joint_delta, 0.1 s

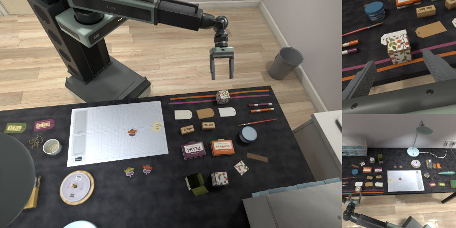R joints -23 190 -55 -73 -101, 848 128 87, 57 -60 -56, -72 -69 0, 85. Torso joints 479. Camera 958 -567 855, -22 41 -88, 81 59 7

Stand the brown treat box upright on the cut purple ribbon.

done
